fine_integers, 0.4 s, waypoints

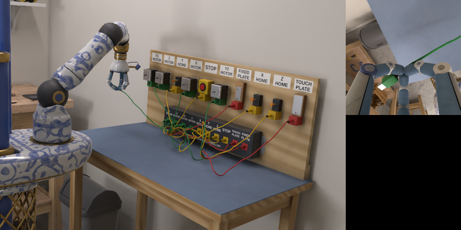R 535 258 201, -1 1 -100, -77 -63 0, 1, tips 0 -6 134, 9 5 130, -8 6 134. Base. Camera -685 -1463 582, 66 72 -23, 74 -66 7
53468,25785,20086,-28374,13412,176,137,0,-632,13370,864,519,12992,-781,569,13407,0,0,0

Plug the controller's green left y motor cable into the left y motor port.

55665,25607,20184,-24366,19275,395,0,0,-34,12921,613,367,12843,169,-82,12759,-3,1,-1
